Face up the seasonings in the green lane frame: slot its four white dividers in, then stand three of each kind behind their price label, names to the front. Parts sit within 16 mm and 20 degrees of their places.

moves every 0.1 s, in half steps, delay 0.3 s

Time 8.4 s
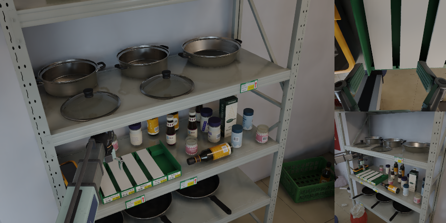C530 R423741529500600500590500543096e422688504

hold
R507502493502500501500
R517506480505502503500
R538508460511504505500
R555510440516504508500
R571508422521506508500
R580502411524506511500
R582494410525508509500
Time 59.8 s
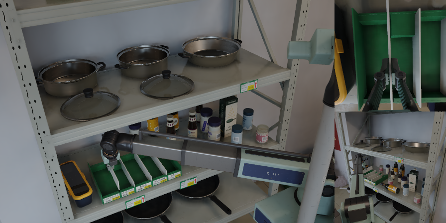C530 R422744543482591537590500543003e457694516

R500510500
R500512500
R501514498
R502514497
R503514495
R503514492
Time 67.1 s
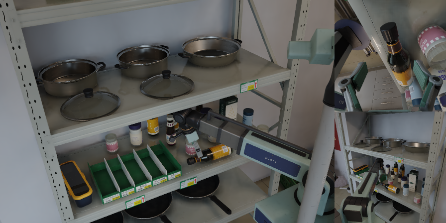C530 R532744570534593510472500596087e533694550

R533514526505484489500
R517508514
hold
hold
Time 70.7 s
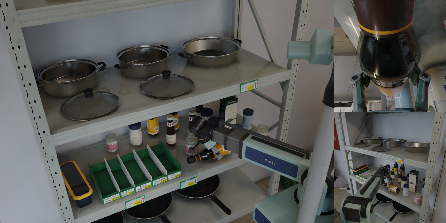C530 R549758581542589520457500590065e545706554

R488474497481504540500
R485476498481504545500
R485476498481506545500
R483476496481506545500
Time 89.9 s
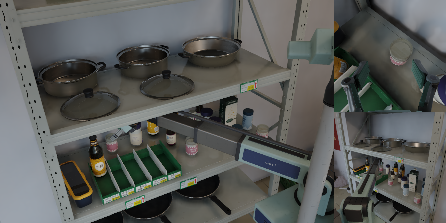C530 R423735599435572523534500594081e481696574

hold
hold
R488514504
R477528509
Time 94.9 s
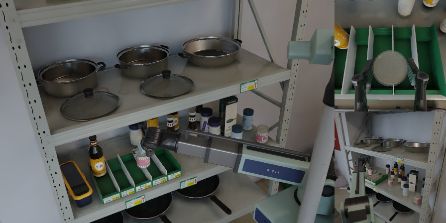C530 R463729550474574562592500539061e502690509

R552498512500546500500
R537500512500538500500
R523500517500534500500
R508502524500530500500
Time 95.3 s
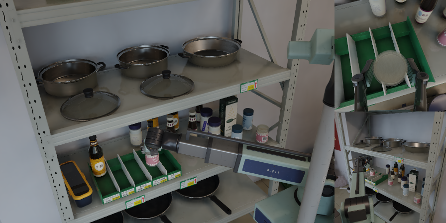C530 R473729553490574566599500514061e502690509

R480504542500528500500
R452508560500526500500
R429510581500522500500
R418510595500518500500
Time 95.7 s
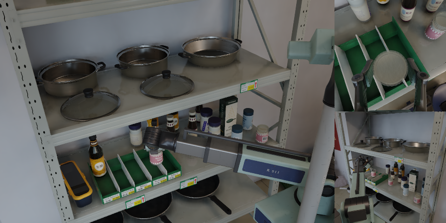C530 R475729556502574567600501497061e498690512

R431506593500514500500
R451502580500510500500
R473498554
hold
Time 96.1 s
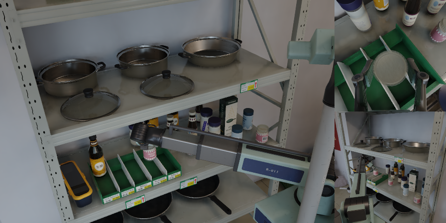C530 R464731569509574566599500486061e483691524

hold
R500498504
hold
hold
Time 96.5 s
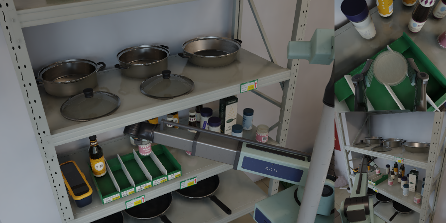C530 R461731575511574566599500484061e478691530

hold
R498516503
R496536507
R495552508
R494558510
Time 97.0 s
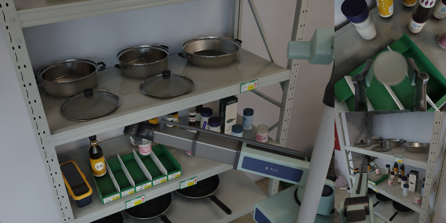C530 R461731576511574566599500484061e478691530

R497554508
R497548505
R498542503
R498536503
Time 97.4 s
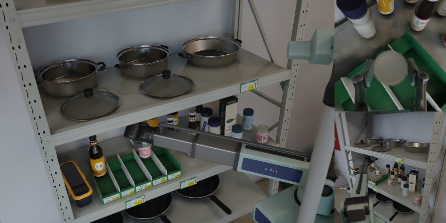C530 R460738577511574566599500484061e477698532

R498530503
R499524502
hold
R500508500
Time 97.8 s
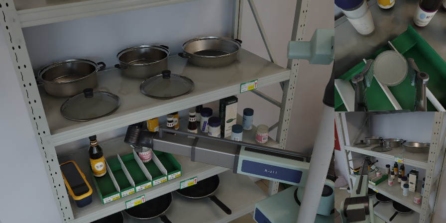C530 R460745578511574566599500484061e477704532

hold
hold
R500502500500500500510
hold
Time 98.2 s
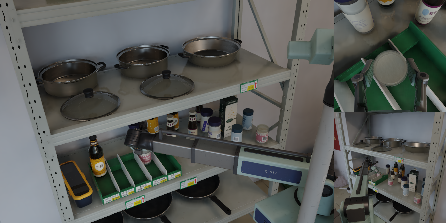C530 R459747578511574566599500484061e477705532

hold
hold
hold
hold
R499490494
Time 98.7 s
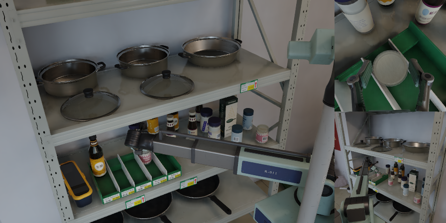C530 R459747578511574566599500484071e477706532

R498474485
R495454471
R494438458
R501436458
R516446468
R543464485500500500503
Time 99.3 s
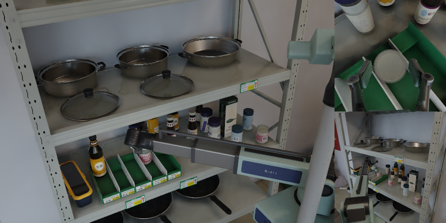C530 R459742575511574566599500484071e477701529

R574482503
R603492516500500500507
R624500525
R635502530500500500504
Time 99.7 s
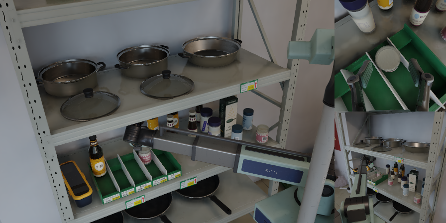C530 R463735571511574566599500484071e481695526

R641502531
R643502530
R643502530
R641502528
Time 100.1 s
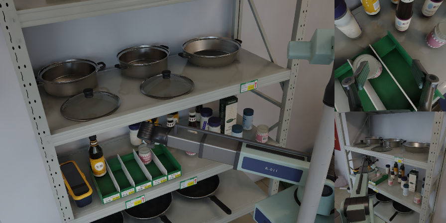C530 R483735575510574566599501484082e500695529

R636502528
R622502524
R601502520
R570500514
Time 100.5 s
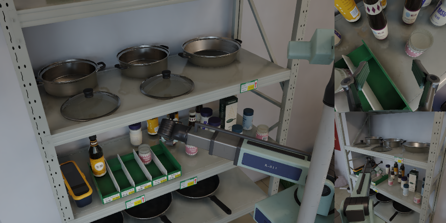C530 R501736579510574566599501484082e521696531

R540500509
R518500505
hold
hold
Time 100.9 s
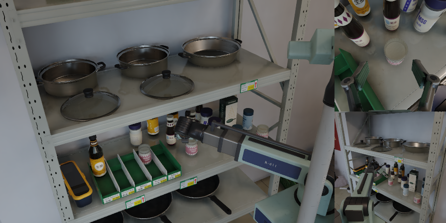C530 R516736582510574566599501484082e533696533

hold
hold
R502514511
R507528523501502498500
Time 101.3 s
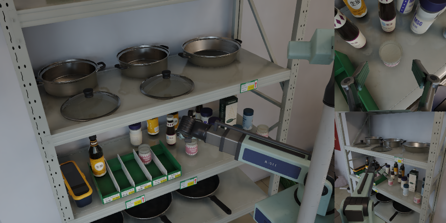C530 R518736582510574566599500484082e534696533

R510542537
R510548544
R509548541
R507542538
R507536530
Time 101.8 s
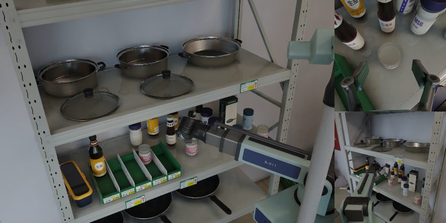C530 R519740586511574566599500483082e534701537

R505528525500500500489
R503520518
hold
hold
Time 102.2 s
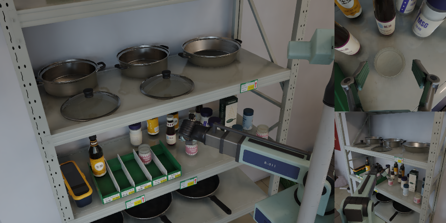C530 R520746592512574566599500483082e535705541

hold
R500502500499500502460
R500502500499500502460
R500502500500500500460
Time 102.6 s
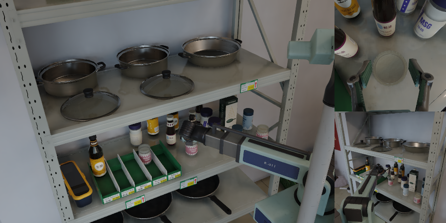C530 R520748593512574566599500483071e535707542

R500502500500500500490
R500502500500500500490
R500502500500500500490
hold
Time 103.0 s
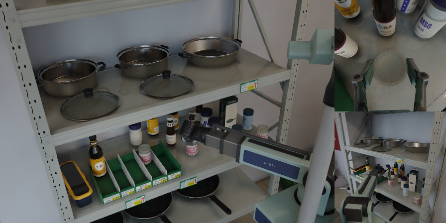C530 R520748593512574566599500483061e535707542

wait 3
R500486500
R498470499
R493454488500498500500
R484446473500496500500
R469442449500492500500
R452440427500488500500
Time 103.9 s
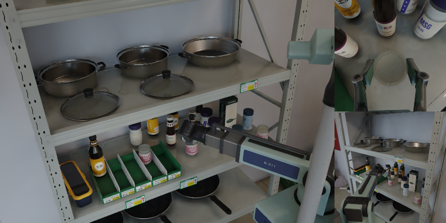C530 R520746593511574566599500483061e535704542

R441440407500486500500
R430442398500486500500
R421450397500486500500
R409458401500486500500
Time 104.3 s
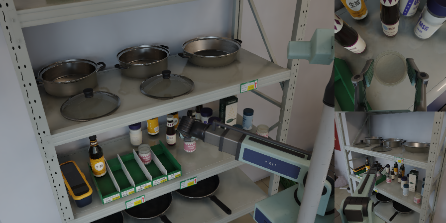C530 R515737586509574566599500487061e531697534

R395472411500488500500
R383482420500490500500
R373492431500490500500
R369498442500492500500
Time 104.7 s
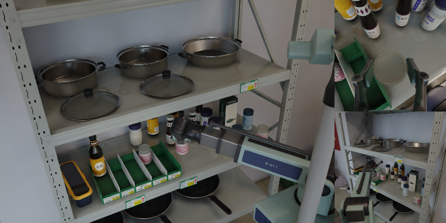C530 R501729569503574567600500495061e522691522

R373504461500494500500
R381510478
R402512501
R425512514
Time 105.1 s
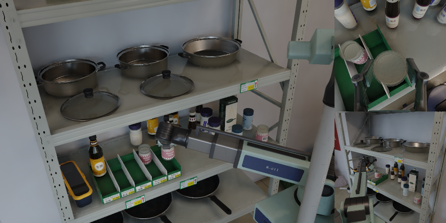C530 R484729560501574567600500499061e505690514

R454508516
hold
R491502504
hold
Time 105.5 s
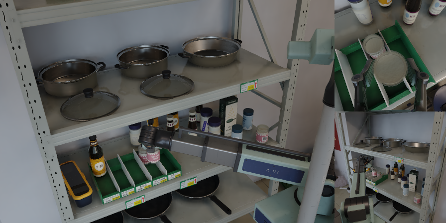C530 R469731560500574567600499500061e493691515

hold
hold
R500516504
R497534508
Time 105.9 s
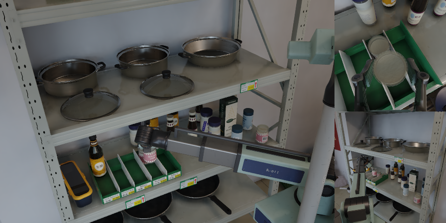C530 R468731561500574567600500500061e492692516

R495550511
R495556511
R497554508
R498550506
R498542503
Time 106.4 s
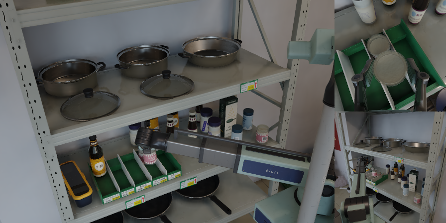C530 R467737562500574567600500500061e491697517

R498536503
R499530502
R499524502
hold
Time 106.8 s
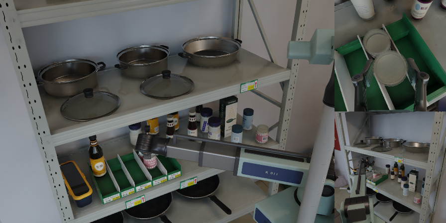C530 R467744563500574567600500500061e491703518

hold
R500502500
hold
hold
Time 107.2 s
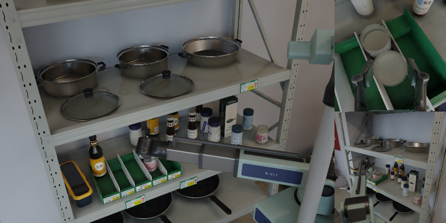C530 R467747563500574567600500500061e491706518

R500502500500500500510
hold
hold
hold
R500490493
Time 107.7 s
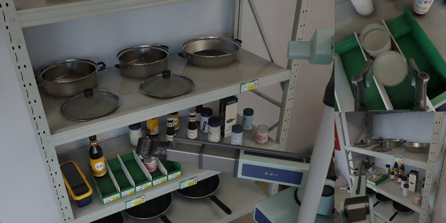C530 R467747563500574567600500500071e491706518

R499474483
R501452469
R501436458
R508432465503502499500
R520442487507504500500
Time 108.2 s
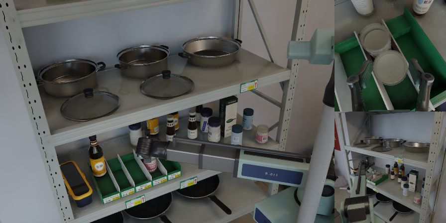C530 R467745562500574567600500500071e491703516

R539456520512508500497
R562468556519512500497
R582472583524514499496
R595476601530518498500
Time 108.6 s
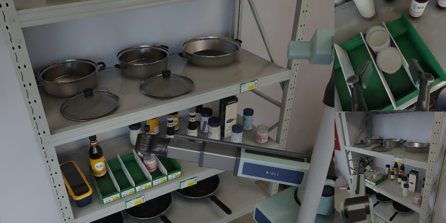C530 R469735558501572569600500499071e492696513

R601476610531518496497
R604474612531520496500
R604474612531520496500
R606474613532520494500
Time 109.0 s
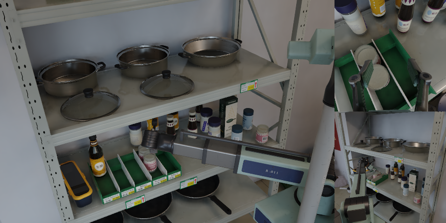C530 R480732569506564577600500492065e501698520

R604474612532520494500
R604474612531520492500
R602474611531520492500
R598476610530518491500
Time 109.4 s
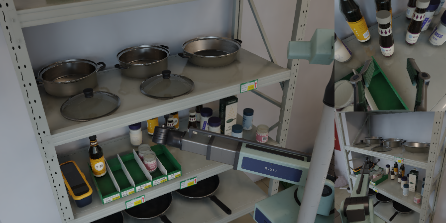C530 R497727589517549585598500480064e511701530

R587478601526518493500
R570482583521514492500
R549486560517510496500
hold
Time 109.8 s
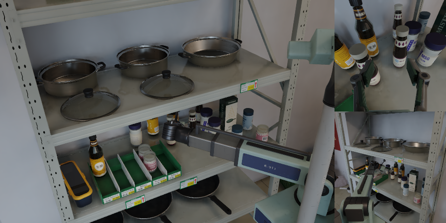C530 R513724605528535590596499471064e519705542

R514496516
hold
hold
hold
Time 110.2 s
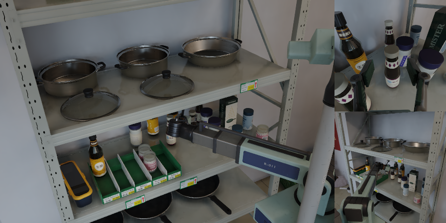C530 R519722613532528591594500467064e522707548

R509506520
R517512540
R524518556
R524520558
R521518552
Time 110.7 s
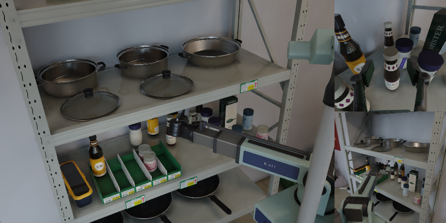C530 R520723615532527591594500466064e522707550

R517514544500500500481
R511510531
R507506519
hold
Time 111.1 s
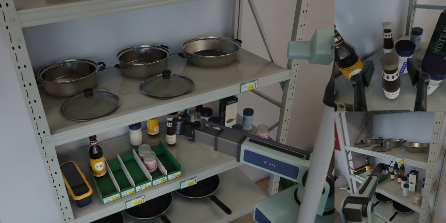C530 R523725623532527591594500466064e525710557

hold
hold
R500500500500500500460
R500500500500500500460
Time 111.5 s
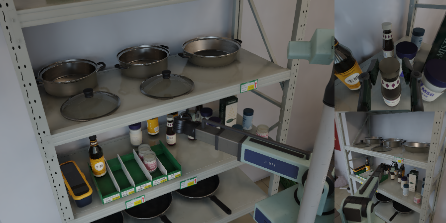C530 R524726626532527591594500466045e526710559

R500500500500500500465
hold
hold
hold
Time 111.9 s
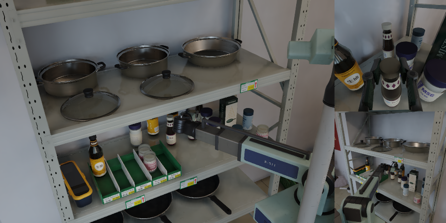C530 R524726626532527591594500466035e526710559

R500482500
R498466496
R490452486500498500500
R480448468501494498500
R460450444501486498500
R443452418501482498500
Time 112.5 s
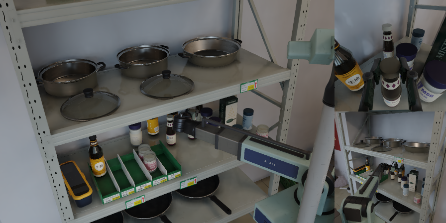C530 R523722625532528591594500467035e525707559

R430454398500476500500
R422454388500474500500
R421454383500474500500
R419454382500474500500
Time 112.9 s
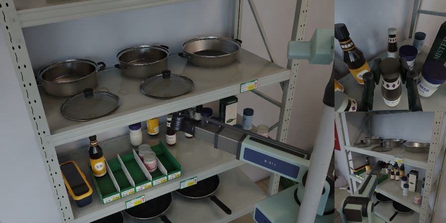C530 R516716615525528593597500474035e523701549

R417452381500474500500
R417454381500472500500
R417454381502472501500
R417454381502472501500
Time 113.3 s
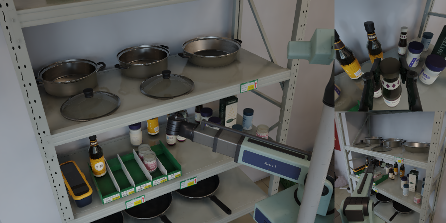C530 R503708595511528595599499489035e520696533

R410458385502472501500
R401462391500472500500
R390470401500474500500
R382478410500474500500
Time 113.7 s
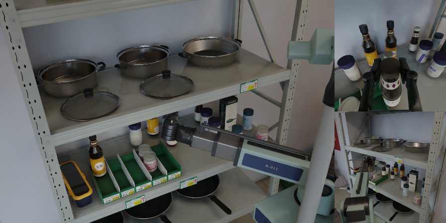C530 R490701577496528596600500504035e516690517

R373484421500476500500
R367490429500476500500
R361500442500476500500
R357508453500474500500
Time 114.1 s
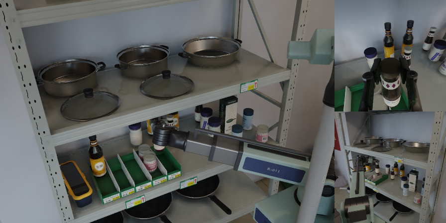C530 R472698564484528595599500517035e507687506

R353518466500474500500
R354528476500474500500
R360538481500476500500
R369546485500478500500
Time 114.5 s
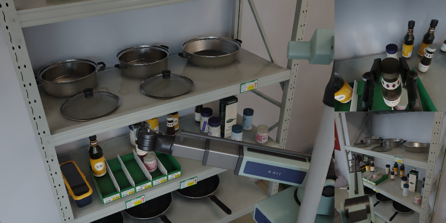C530 R453699557474528592596500528035e493687501

R393544489500480500500
R417540492500484500500
R450526496
R473514497
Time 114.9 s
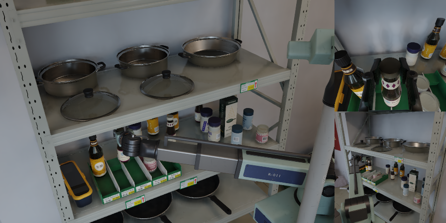C530 R433706555463528589592499539035e478692501

hold
hold
hold
hold
